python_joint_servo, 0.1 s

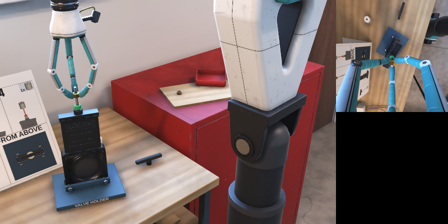R joints 86 5 -87 107 87 -94 -53, 430 167 289, 0 0 -100, -91 42 0, 13, tips 0 -12 199, 11 6 199, -11 7 199. Torso joints 496. Camera -363 602 691, 65 -61 -46, -69 -73 -1
arm.servo_j([1.501, 0.080, -1.518, 1.869, 1.516, -1.634, -0.923])
arm.gripper.move(0.013)
arm.move_thumb(0.000, -0.012, 0.199)
arm.move_index(0.011, 0.006, 0.199)
arm.move_middle(-0.011, 0.007, 0.199)
torso.move(0.496)

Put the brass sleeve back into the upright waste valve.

arm.servo_j([1.472, 0.081, -1.548, 1.866, 1.478, -1.610, -0.926])
arm.gripper.move(0.000)
arm.move_thumb(0.000, -0.003, 0.195)
arm.move_index(-0.001, 0.000, 0.194)
arm.move_middle(0.002, -0.001, 0.193)
